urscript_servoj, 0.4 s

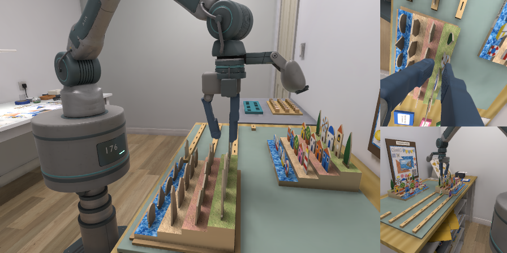R joints 10 42 82 0 55 65, 657 -108 150, 2 0 -100, 96 27 1, 20. Torso joints 170. Base. Camera 822 -616 335, -45 85 -29, 89 46 -3
servoj([0.1692, 0.7266, 1.4339, -0.0018, 0.9639, 1.1276])
rq_move(198)
set_torso([0.170])
set_base([0.000, 0.000, 0.0000])

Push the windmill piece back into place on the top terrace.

servoj([0.1696, 0.7839, 1.4315, 0.0031, 0.9274, 1.1242])
rq_move(255)
set_torso([0.169])
